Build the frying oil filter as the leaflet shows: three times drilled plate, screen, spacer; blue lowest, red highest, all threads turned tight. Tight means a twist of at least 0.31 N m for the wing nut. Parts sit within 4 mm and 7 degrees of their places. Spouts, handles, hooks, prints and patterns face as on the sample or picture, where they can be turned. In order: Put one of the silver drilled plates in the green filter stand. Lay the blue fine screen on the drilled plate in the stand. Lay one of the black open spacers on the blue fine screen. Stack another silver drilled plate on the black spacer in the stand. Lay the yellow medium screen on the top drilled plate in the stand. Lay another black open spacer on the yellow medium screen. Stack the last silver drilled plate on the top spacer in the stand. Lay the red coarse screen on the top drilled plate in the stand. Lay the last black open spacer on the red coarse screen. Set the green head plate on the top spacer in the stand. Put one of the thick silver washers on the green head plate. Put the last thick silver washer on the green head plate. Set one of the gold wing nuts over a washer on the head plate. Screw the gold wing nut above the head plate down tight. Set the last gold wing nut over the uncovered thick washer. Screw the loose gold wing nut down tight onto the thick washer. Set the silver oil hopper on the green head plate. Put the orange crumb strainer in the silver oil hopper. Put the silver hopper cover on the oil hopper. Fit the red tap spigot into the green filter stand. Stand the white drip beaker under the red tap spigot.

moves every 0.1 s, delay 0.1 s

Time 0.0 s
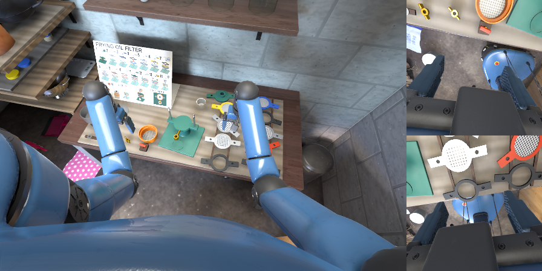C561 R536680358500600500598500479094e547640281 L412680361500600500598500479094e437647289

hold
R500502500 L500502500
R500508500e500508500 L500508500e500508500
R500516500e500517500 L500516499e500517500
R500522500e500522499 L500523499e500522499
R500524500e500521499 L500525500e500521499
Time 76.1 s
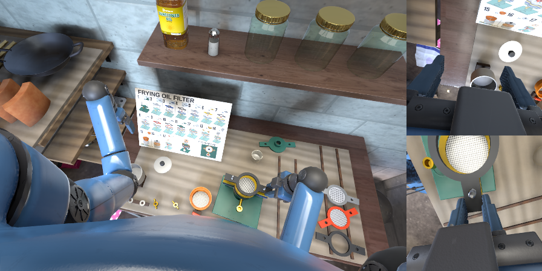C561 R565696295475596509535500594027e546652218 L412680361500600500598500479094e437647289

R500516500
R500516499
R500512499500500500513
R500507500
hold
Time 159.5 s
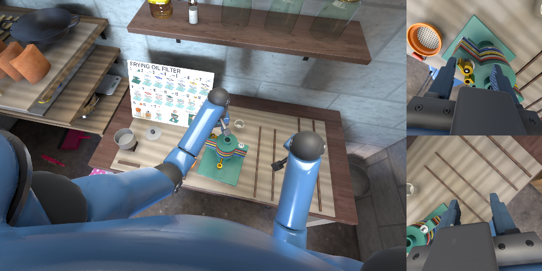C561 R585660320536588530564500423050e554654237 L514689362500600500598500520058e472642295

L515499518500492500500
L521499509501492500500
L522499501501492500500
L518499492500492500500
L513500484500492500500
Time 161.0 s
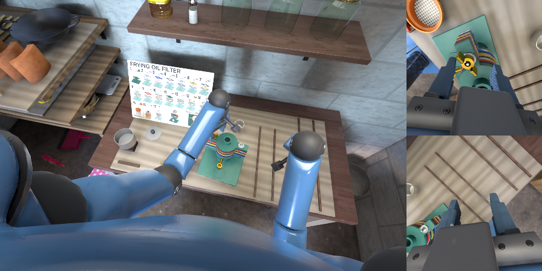C561 R585660320536588530564500423050e554654237 L513688360500600500578500562058e471643293

L494500523500492500500
L504499523500492500500
L513499519500492501500
L519499512500492501500
L520499501501492500500
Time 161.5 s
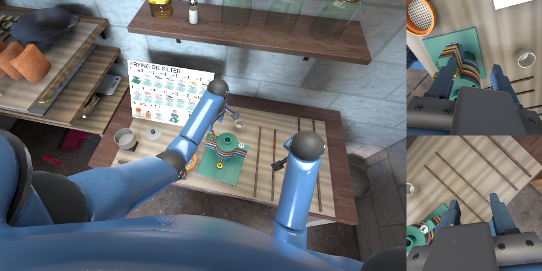C561 R585660320536588530564500423050e554654237 L516688370499600499567501574058e475637302

L518500492501492499500
L517500487500492500500
L515499485500492500500
L508499481500491500500
L498500479500491500500
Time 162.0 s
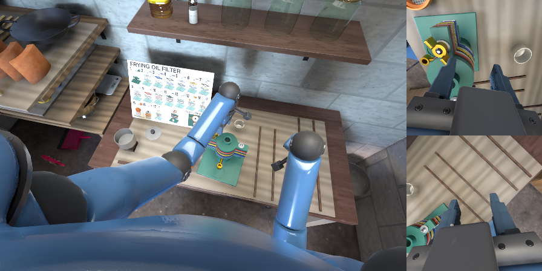C561 R585660320536588530564500423050e554654237 L524688363499600500555500584058e478638298

L488500480500492500500
L481500484500493500500
L483500487
L488500489499498500500
L487500498
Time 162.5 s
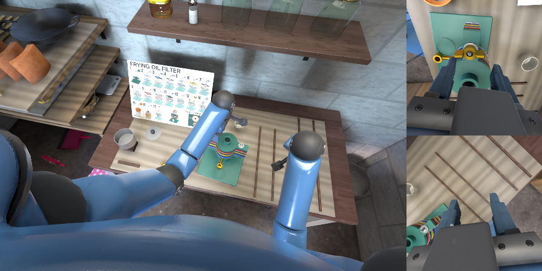C561 R585660320536588530564500423050e554654237 L516688355500600500546500589058e472644290

L483500505500500500500
L488500506
L496500502
hold
hold
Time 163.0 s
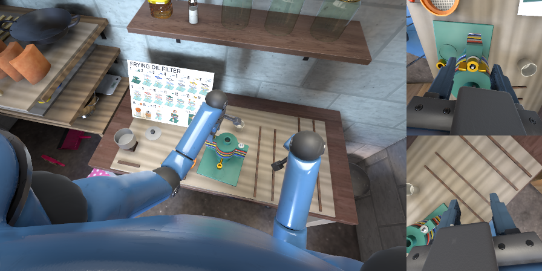C561 R585660320536588530564500423050e554654237 L512688356500600500546500589058e470644290

L500501499500498500500
L500502500500495500500
L500502500500494500500
L500502500500495500460
L500503500500498500460
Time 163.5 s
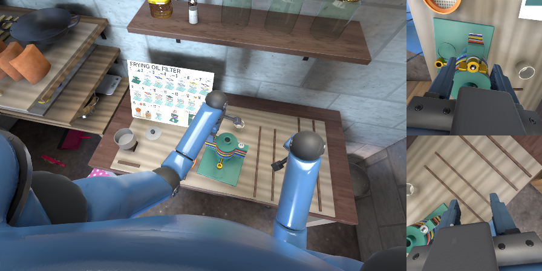C561 R585660320536588530564500423050e554654237 L512689356500600500539500592058e469645290

L500503500500499500460
hold
L501500501501500500460
L501500501501500499490
L501500501501500499490
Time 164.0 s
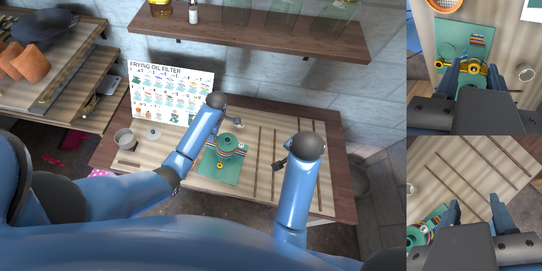C561 R585660320536588530564500423050e554654237 L512690356500600499538501593045e470645290

L501500501501500500490
L501500501501503500500
L501500501501518500500
L501500501501533500500
L501500501501540500500
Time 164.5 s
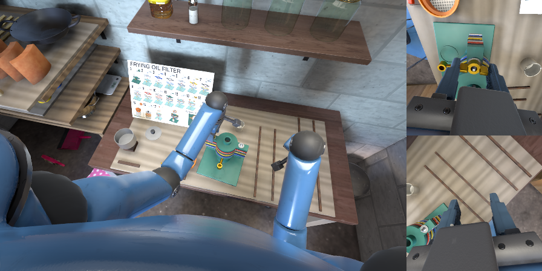C561 R585660320536588530564500423050e554654237 L512690356499600499560501580045e470644290

L501500501500541499500
L501500501500541499500
L501500501500542499500
L501500501500542499500
L501500501500539499500
